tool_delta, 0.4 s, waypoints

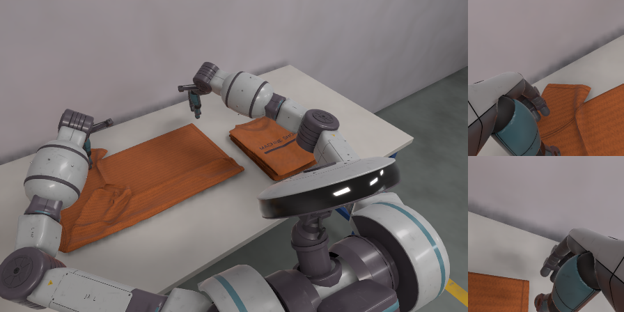R -121 903 1311, -1 100 0, -28 0 96, 32, tips 21 32 153, 30 84 155, 6 84 155. L -493 896 981, 2 100 1, 69 -1 -73, 56, tips 22 -19 153, 30 -95 155, 6 -95 154. Base. Camera 1792, 3 66 75, 100 -4 0

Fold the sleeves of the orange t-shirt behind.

R500500500500500500499t500500500i500500500m500500500 L508431500501500490487t500494500i500507500m500507500 B500500500
